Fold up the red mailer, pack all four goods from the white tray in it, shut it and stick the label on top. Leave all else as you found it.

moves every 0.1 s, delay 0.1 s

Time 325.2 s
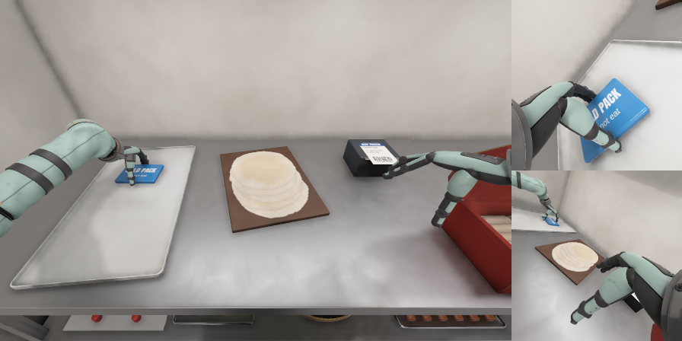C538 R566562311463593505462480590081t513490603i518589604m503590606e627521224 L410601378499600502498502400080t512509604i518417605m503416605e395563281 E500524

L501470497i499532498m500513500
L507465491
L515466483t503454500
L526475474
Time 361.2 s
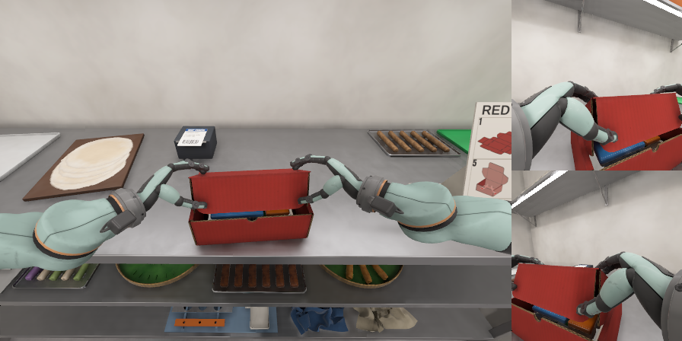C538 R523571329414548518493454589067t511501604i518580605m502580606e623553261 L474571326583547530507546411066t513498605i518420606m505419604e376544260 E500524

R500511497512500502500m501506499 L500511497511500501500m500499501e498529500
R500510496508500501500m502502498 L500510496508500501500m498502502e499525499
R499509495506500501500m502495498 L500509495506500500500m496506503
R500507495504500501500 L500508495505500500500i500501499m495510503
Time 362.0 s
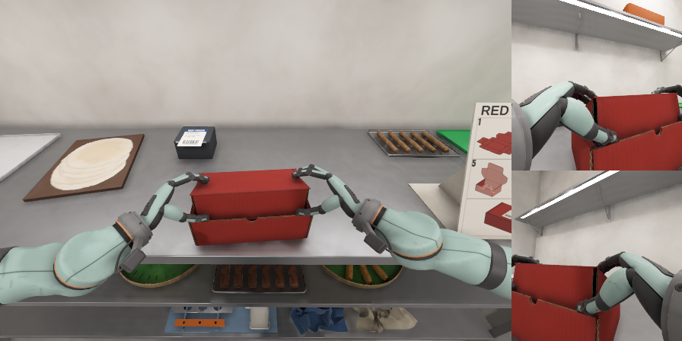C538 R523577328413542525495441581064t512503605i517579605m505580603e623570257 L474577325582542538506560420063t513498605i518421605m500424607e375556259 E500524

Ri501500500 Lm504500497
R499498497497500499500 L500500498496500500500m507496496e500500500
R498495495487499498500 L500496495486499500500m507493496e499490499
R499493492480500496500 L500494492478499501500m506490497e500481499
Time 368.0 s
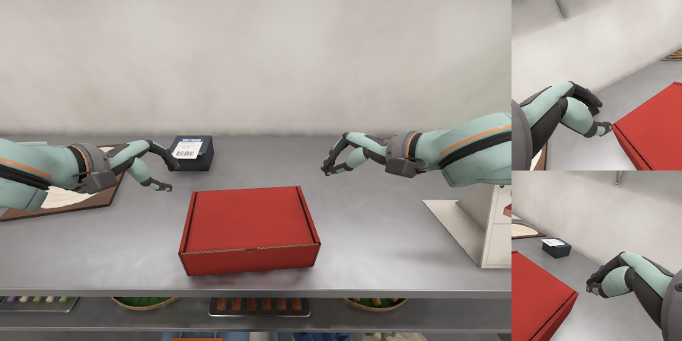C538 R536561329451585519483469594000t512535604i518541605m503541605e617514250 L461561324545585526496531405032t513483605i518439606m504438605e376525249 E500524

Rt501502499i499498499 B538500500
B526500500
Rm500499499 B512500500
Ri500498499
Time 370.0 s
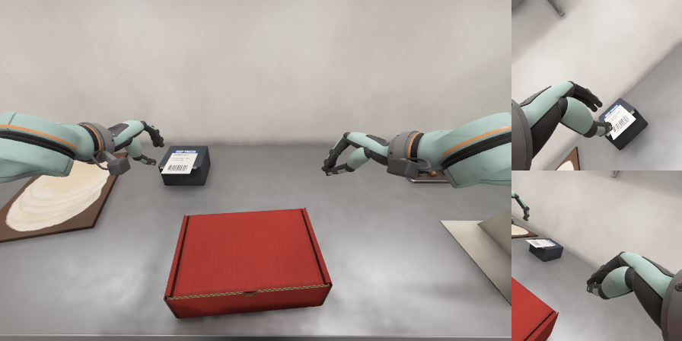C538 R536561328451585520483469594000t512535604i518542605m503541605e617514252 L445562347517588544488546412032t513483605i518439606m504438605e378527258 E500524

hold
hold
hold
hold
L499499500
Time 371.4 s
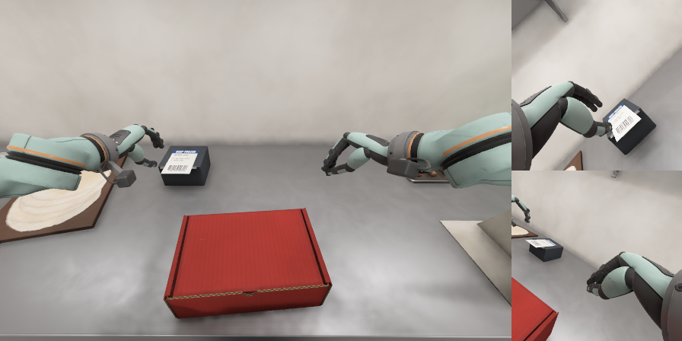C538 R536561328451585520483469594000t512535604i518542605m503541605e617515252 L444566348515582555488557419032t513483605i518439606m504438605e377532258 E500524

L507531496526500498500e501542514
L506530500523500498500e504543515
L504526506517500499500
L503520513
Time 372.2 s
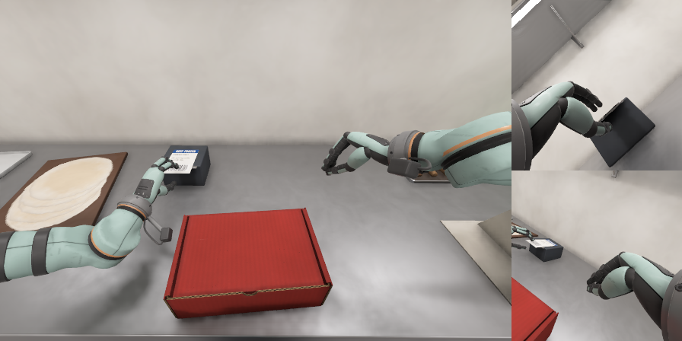C538 R536560328451585520483469594000t512535604i518542605m503541605e617514252 L448585355517551585490586450032t513483605i518439606m504438605e381556268 E500524

L501498511
hold
hold
Ri500497499
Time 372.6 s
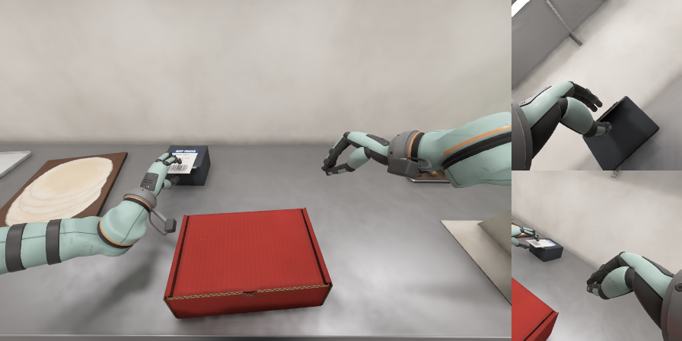C538 R536561328451585520483469594000t512535604i518542605m503541605e617514252 L448585359517551585490586450032t513483605i518439606m504438605e382556269 E500524

hold
Lt500494500i500506500m500505500
hold
Li500507500m500505500
Lt500495500i500507500m500505500
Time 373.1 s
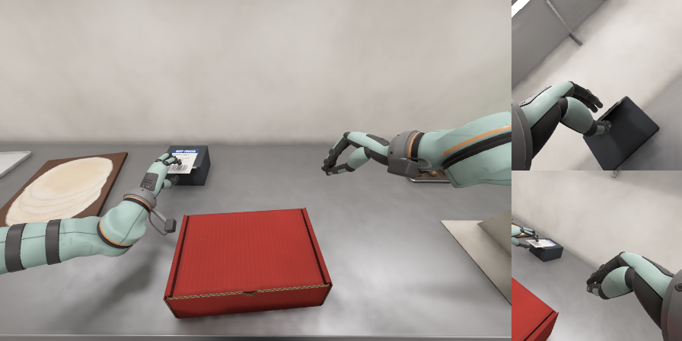C538 R536561328451585520483469594000t512535604i518542605m503541605e617514252 L448585359517551585490586450025t513479605i518443606m504441605e382556269 E500524

Lt500496500i500507500m500505500
Lt500496500i500507500m500505500
Lt500496500i500507500m500506500
Ri499497499 Lt500495500i500507500m500505500
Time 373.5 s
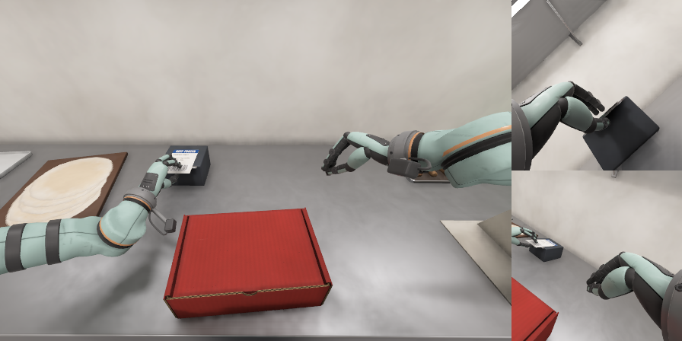C538 R536561328451585520483469594000t512535604i518542605m503541605e617514252 L448585359517551585490586450012t513474605i518451606m504447605e382556269 E500524

Lt500495500i500506499m500506500
Lt500495500m500506500
Lt500495500m500506500
Lt500498499i500503499m500501499
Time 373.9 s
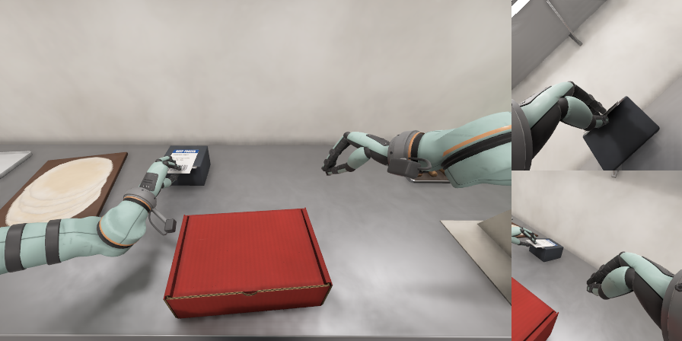C538 R536560328451585520483469593000t512535604i518542605m503541605e617514252 L448585359517550585490586450003t513470605i518456606m504453606e382556269 E500524

Lt500494498i499507498m500501499
Lt501489496i499510497m500502498
Lt501488496i499511496m500503498
Lt501489496
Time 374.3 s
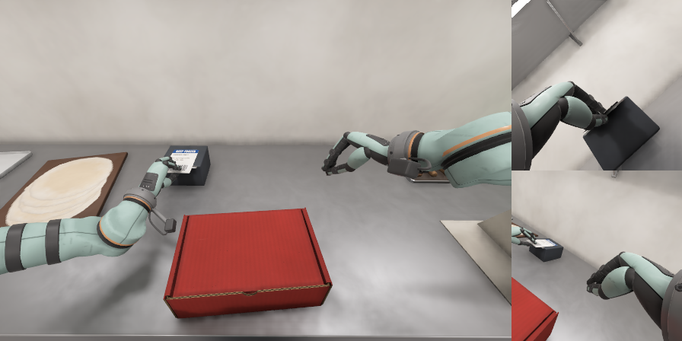C538 R536561328451585520483469594000t512535604i518542605m503541605e617514252 L448585359517550585490586451000t513468604i518456606m504455605e382557269 E500524

hold
hold
L500500499
hold
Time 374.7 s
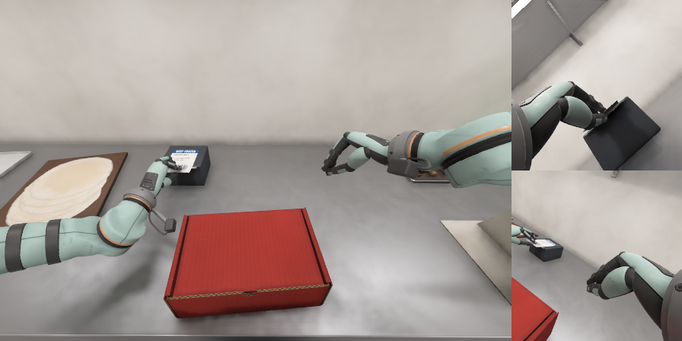C538 R536561328451585520483469594000t512535604i518542605m503541605e617514252 L448585359517550585490587451000t513467604i519456606m504456604e382557269 E500524

hold
Ri500498499
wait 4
L500497499
L500491498e501494501
L500485496501500500500i498511495m500501500e500491500
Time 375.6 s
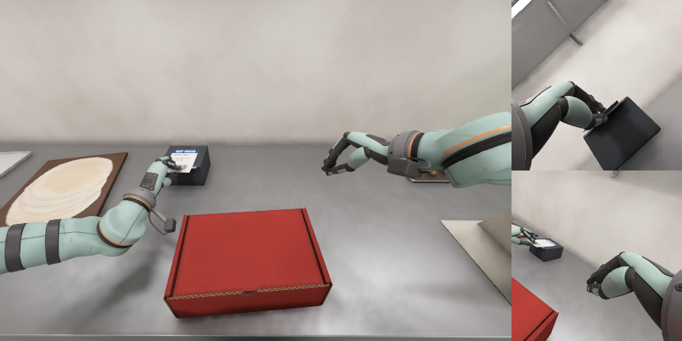C538 R536561328451585520483469594000t512535604i518542605m503541605e617514252 L448585359517550585491587451000t514467604i519457606m504456604e382556269 E500524

L501482494e499490499
L502477493503500500500
L504471495505500499500
L505468495506501499500
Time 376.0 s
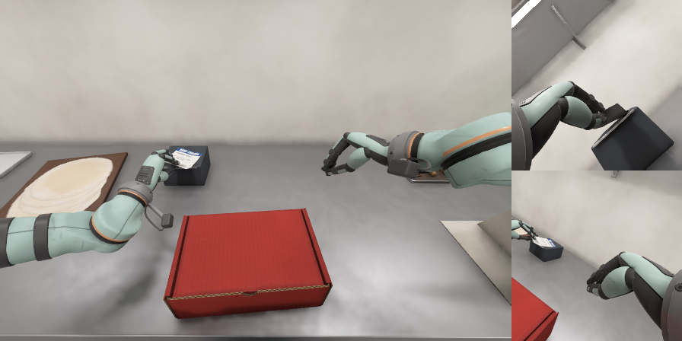C538 R536561328451585520483469593000t512535604i518542605m503541605e617514252 L448576358517547586491588454000t513466604i519459605m503455605e381552268 E500524

L505468495507500499500m500503499
Ri499497499 L505468495507500498500e501492501
L505468495507500498500e501491501
L504474495506500499500
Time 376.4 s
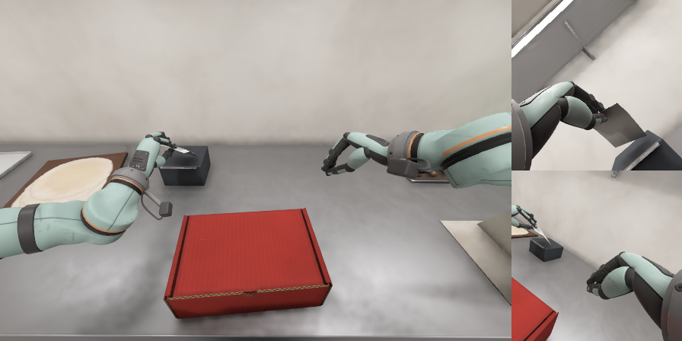C538 R536561328451585520483469594000t512535604i518542605m503541605e617514252 L450564356518539590493592461000t513466604i519459605m503455605e380549267 E500524

L502487497
hold
hold
hold
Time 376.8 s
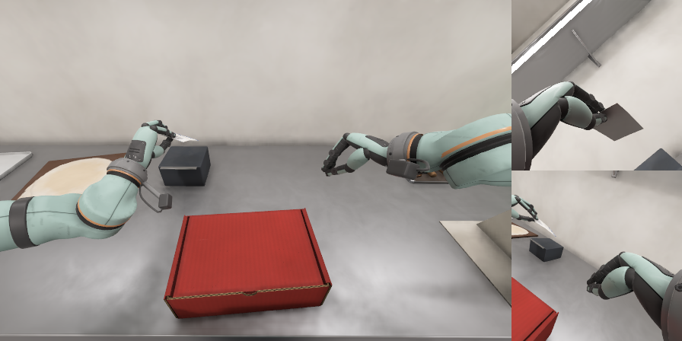C538 R536561329451585520483469594000t512535604i518542605m503541605e617514253 L451557355519535592493594466000t513466604i519459605m503455605e380547268 E500524

B494503500
B483507500
Lt502491497m501503498 B471511500
B461515500
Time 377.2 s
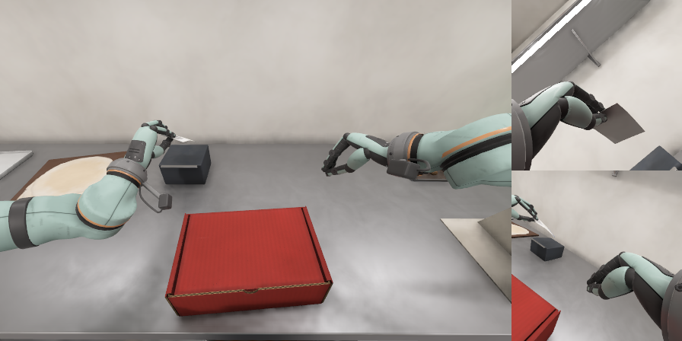C539 R535561328451585519483469594000t512535604i518542605m503541605e616514248 L451558354518535592493594465000t513466604i519459605m503455605e379547263 E500524

B453519499
B446522499
B443523500
B442522500
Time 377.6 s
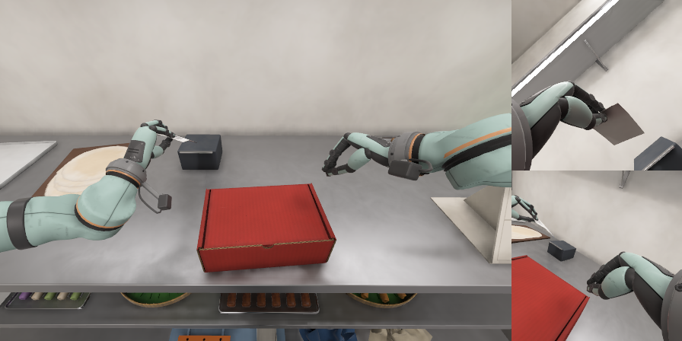C538 R536561328451585520483469593000t512535604i518542605m503541605e616514249 L451557355519535592493594466000t513466604i519459605m504455605e379547264 E500524

B444522499
Rt500503499i500498499 B449520499
B457517500
Lt503491496 B465514500
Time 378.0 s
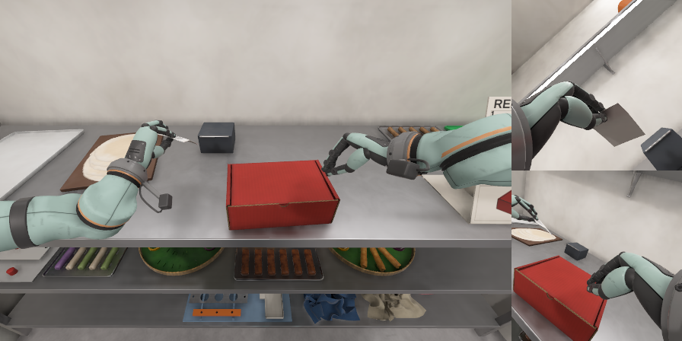C538 R536561329451585520483469593000t512535604i518542605m503541605e617515252 L451557356519534592494594466000t513466604i519459605m504455605e380548267 E500524

B476509500
B489504500
hold
hold
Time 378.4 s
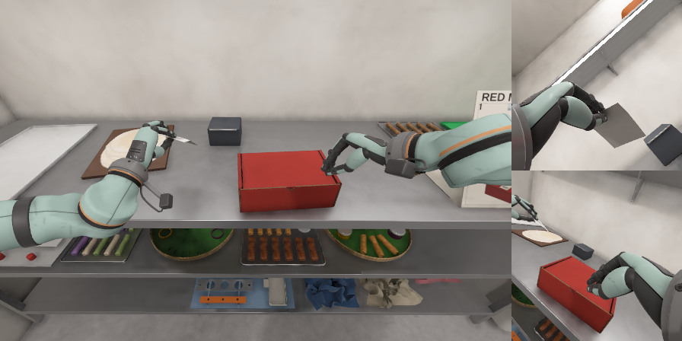C538 R536561330452585520483469593000t512535604i518542605m503541605e618515255 L451558356519534592494594466000t514467603i519459605m504455604e381548270 E500524

hold
hold
Rt501503499
hold
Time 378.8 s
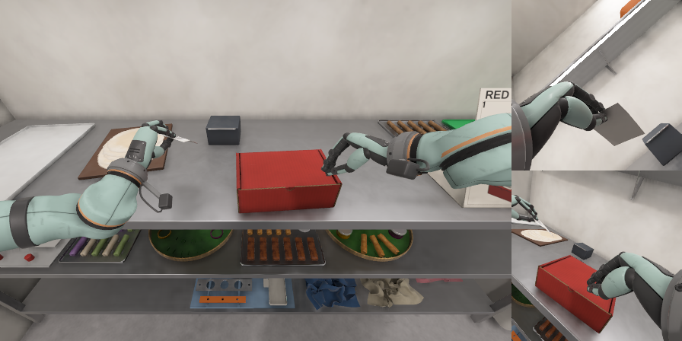C538 R536561328451585520483469593000t512535604i518542605m503541605e617514252 L451557355519535592493594466000t514467603i519460605m504456604e380547267 E500524

Ri500497500
hold
hold
R503499514499495497500 L517498498500499500500
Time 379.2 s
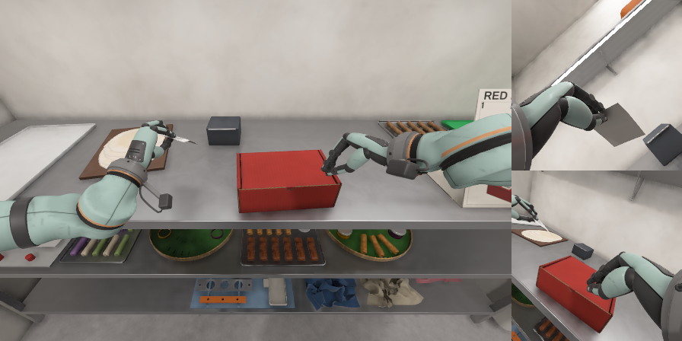C538 R536561329451585520483469594000t512535604i518542606m503541605e617514252 L451558355519535592493594466000t514467603i519460605m504456604e380548267 E500524

R507500530499491495500 L534498498501498500500
R510500540500490494500e484498523 L541500500e526514529
R511499543500489493500 L544500500501499500500e531513530
R511499542500488494500 L547499499501498500500e535515530
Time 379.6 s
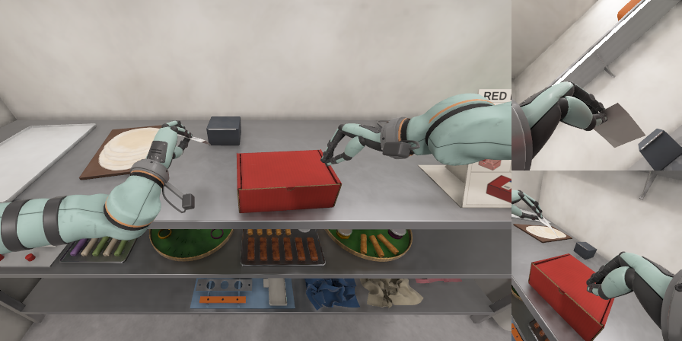C538 R538562340455588513471472592000t512535604i518542605m503541605e612512259 L463558356517534593494594466000t514467603i519460605m504456604e388552276 E500524

R511499542500487494500 L549499497501498500500e540516529
R511499544500487493500 L549499497501498500500e543516526
R509500545500487493500e470534542 L549499498501498500500e546515524
R507501537500489494500i499497499e468533537 L549499498501498500500e548514520
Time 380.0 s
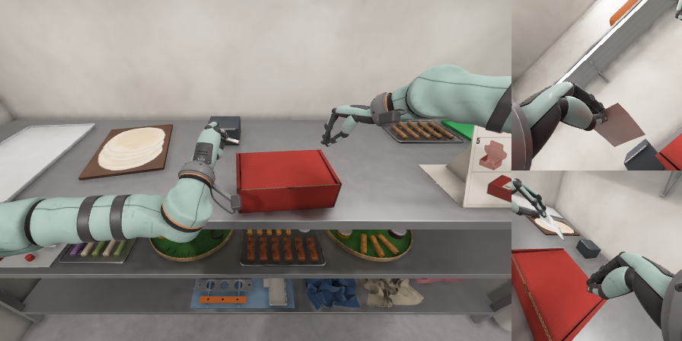C538 R543562359463593504451477584000t512535604i518542605m503541605e606524274 L484558355514533593495594467000t514467603i519460605m504456604e404559288 E500524

R505502518500494497500e480520520 L549500498501498500500t504490497e549513516
L549498497501498500500e550509512
L549498496501498500500e551507509
L543502496502499499500e546507505
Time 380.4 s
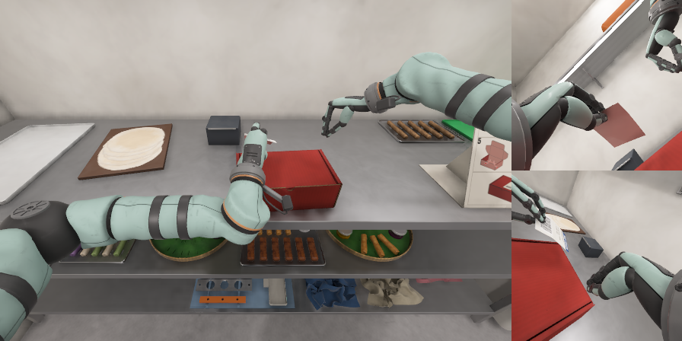C538 R546563369467594499441480579000t512534604i518542605m503541605e598532282 L509558354510532594496595468000t514467604i519459605m504456604e432565296 E500524

L529511497503500499500
L514518497504500500500
Ri500498499 L504520495504500500500
L500519492504500499500
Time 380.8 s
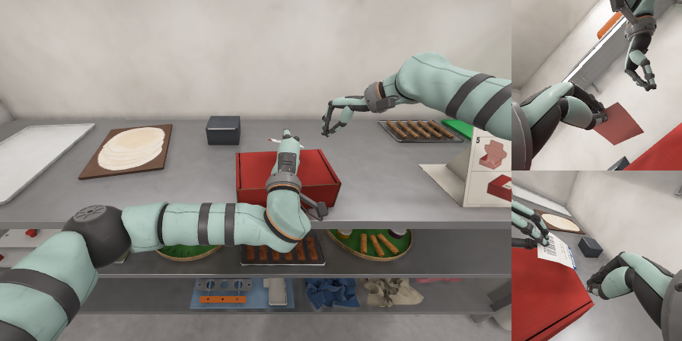C538 R546563369467594500442480579000t512534604i518542605m503541605e598532283 L520563354509528596497596472000t514467604i519459605m504456604e440569296 E500524

L500517490504500499500
R494500498t501503499 L500517489504500500500e503511496
R480506498e492508507 L500517490503500500500
R469510498e488510510 L499514492
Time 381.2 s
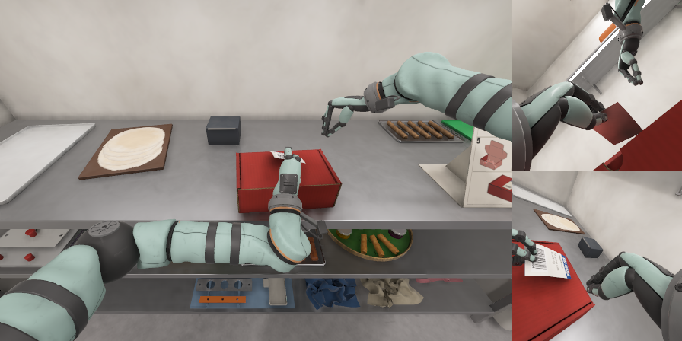C538 R544563369467594500442480579000t512533604i518540605m503540605e597533284 L521573350509522597498598479000t514466604i519459605m504456604e442577293 E500524

R465512498 L498507496
R464511497
R465511497i500501500
R471509497t501503499
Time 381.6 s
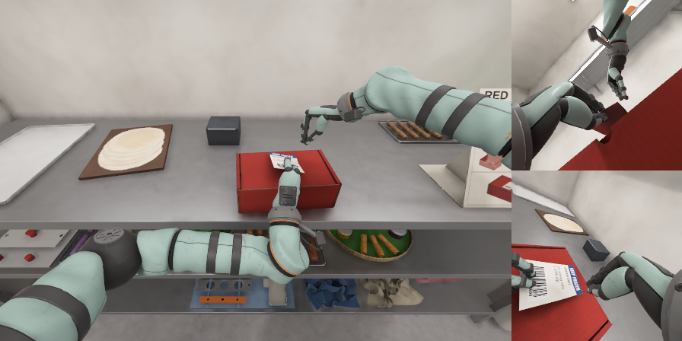C538 R529569369467594500442480579000t512533604i518540605m503540604e591535287 L521576348509521597498598479000t514466604i519459605m504456604e442578293 E500524

R484504497
hold
Ri501501500
hold
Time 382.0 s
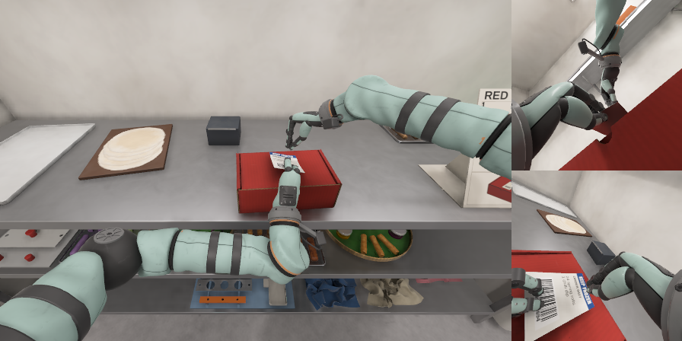C538 R523571369467595500442480579000t512533604i518540605m503540604e590536288 L521576348509521597498598479000t514466604i519459605m504456604e442578293 E500524

hold
R499499499
R498499499t500503499
L498499499
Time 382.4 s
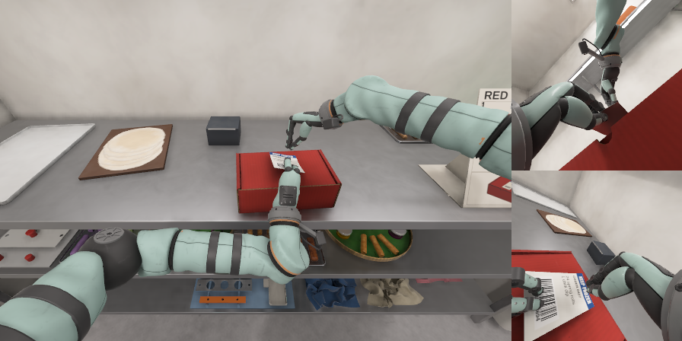C538 R523572369467594500442480579000t512533604i518540605m503540604e590536288 L521576348509521597498598479000t514466604i519459605m504456604e442578293 E500524

R498498498
L499498498
hold
Lt503492497i497508497m500502499
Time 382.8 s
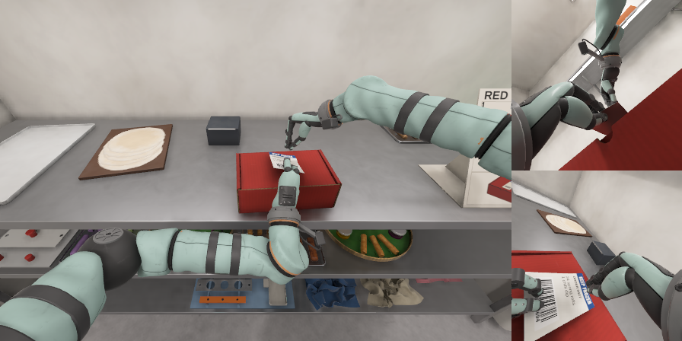C538 R523571369467594500442480579000t511533604i518540605m503540604e590536288 L520576348509521597498598479000t514466604i519459605m504456604e442578293 E500524

R496505498 Lt501497499i499503499m500501500
R491514496 Lt500501500i501500500m500499500
R490517496 Lt500501500i501499499
R492515497 Lt500502500i501498500m500498500
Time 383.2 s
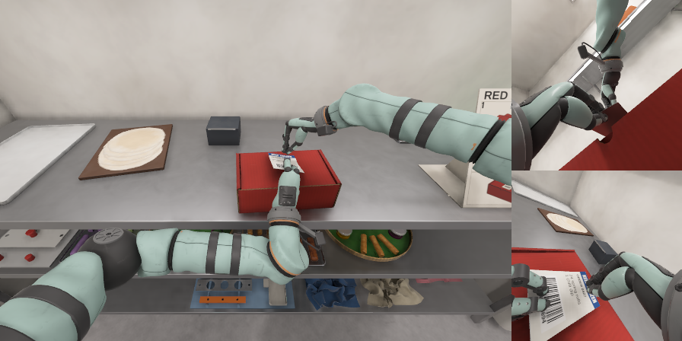C538 R520577368467594500442480579000t511533604i518540605m503540604e589538289 L520576348509521597498598479000t514468604i520458605m504455605e442578293 E500524

R495512497 Lt500502500i500497500m500497500
R498510498 Lt500505500i501495500m500495500
R499505498 Lt500513500i500486500m500489500
Rt501506498i500499499 Lt499515500
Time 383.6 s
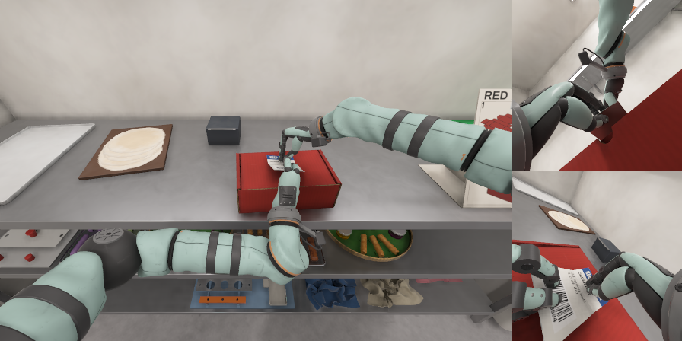C538 R519581368467594500442479579000t511533604i518540605m503540604e589540290 L520576348509521597498598479009t514473604i520453605m504450604e442578293 E500524

Rt503521490i498489494m501494497 Lt499514500m499492501
Rt506533480i497481488m501490494 Lt499510500i498495501
Rt507535478i497479486m501489494
Rt507532479i498478486 Li498499500
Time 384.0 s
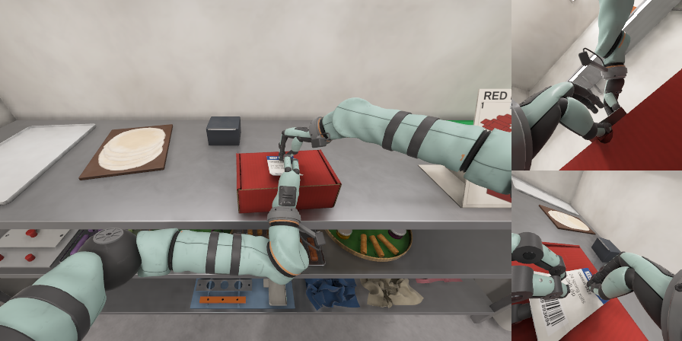C538 R519581368467594500442480579000t511539602i517537603m504540603e589540290 L520576348509521597498598479031t512486604i518442606m503442605e442578293 E500524

Rt507530481i498481488 Lt500501500
R500502499i498481488 Lt501500501
Lt501499501
Rt507529480 Lt501498501
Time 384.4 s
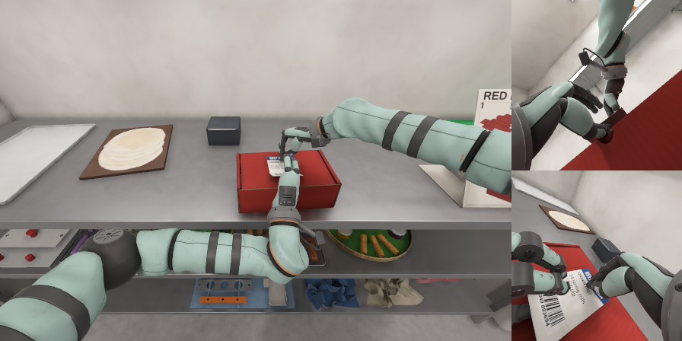C538 R519581368467594500442479579000t511540602i517537603m504540604e589540290 L520576348509521597498598479032t512486604i517442605m503442605e442578293 E500524

Rt506528481i498482488m501490494 Lt501497500
Rt504521487i499486493m501492497 Lt501497500
Rt503514492i500491496m500495498 Lt501497500
Rt502507496i501496499m500498500
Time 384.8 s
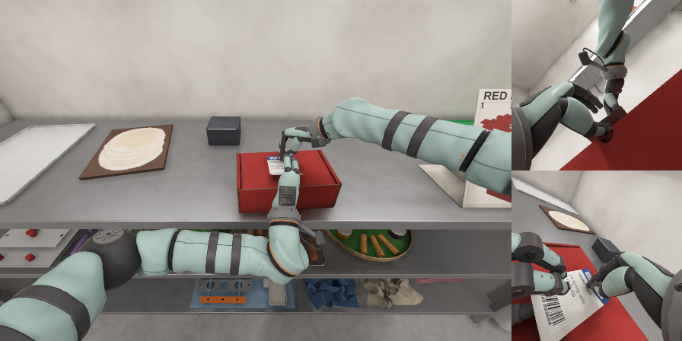C538 R519581368467594500442480579000t510540602i516538604m502540604e589540290 L520576349509521597498598479029t513483605i517442605m503442605e442578293 E500524

Rt501499499i503499499m500501501 L500498497t500497500
Rt501497500i504501501m500502502 L501498494
Ri502502501 L501498491
L501497490t501495499
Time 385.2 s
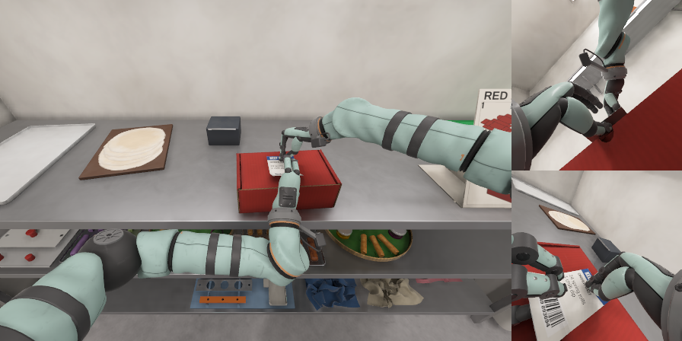C538 R519581368467594500442480579000t511536602i519537604m503539603e589540289 L520576347509521597498598479030t512484605i517442605m503442605e442578293 E500524

Rm499503503 L501496489
Rm499504503 L501497489t501493498
Rt499499499m498505504 L500497491
Lt501492498
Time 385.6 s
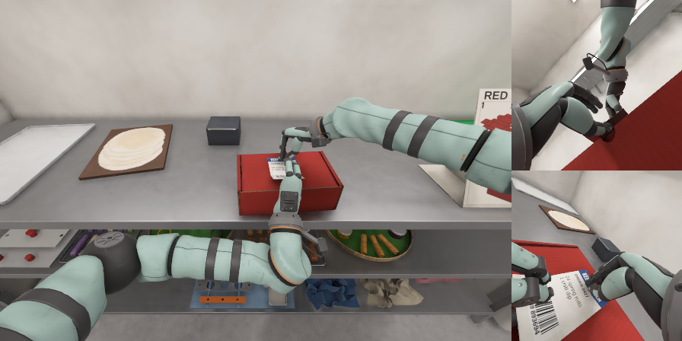C538 R519581368467594500442480579000t511536602i520539604m503537603e589540289 L521576344509521597498598479029t513484605i517442605m503442605e442580292 E500524

hold
Rm498506504 Lt500493498
hold
R500503499i500499500 L500498497t500493499
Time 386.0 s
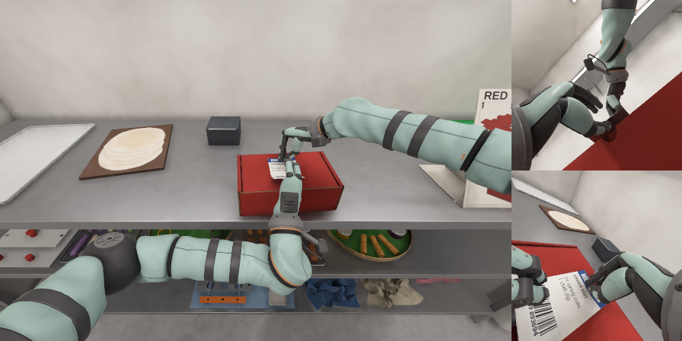C538 R519581368467594500442480579000t511535601i520539605m503537603e589540289 L521576344509521597498598479027t513481604i517442605m503442605e442580292 E500524

R500504499t499500500
Rt500500499e497501501 L500498495t500495499
L500498492
Ri499499500 L500497491
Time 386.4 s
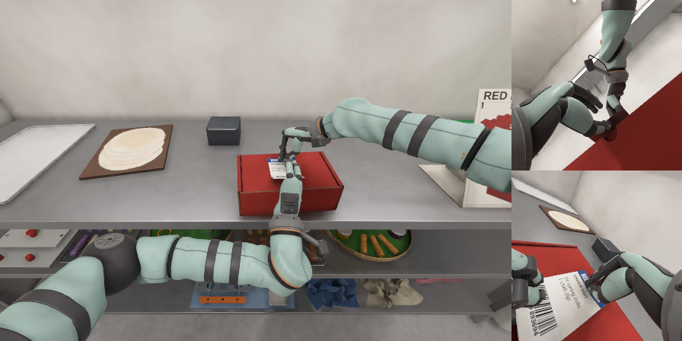C538 R519581368467594500442480579000t512534601i521539604m503537603e589539290 L521576343509521597498598479026t513480604i517442605m503442605e442580292 E500524

L501496489
Rt499500500 L501496488
Rt499500500 L500496489t500497499
L500499495t500501501
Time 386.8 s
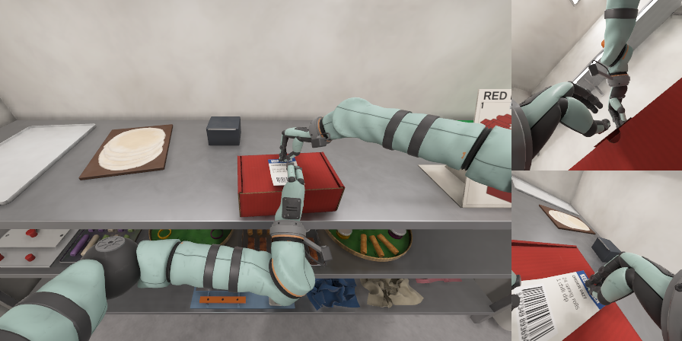C538 R519581368467595500442480579000t511533601i520538604m503537603e589539290 L521575339509521597498598479022t513477603i517442605m503442605e442582292 E500524

Lt500503501
hold
Rm498507504
hold
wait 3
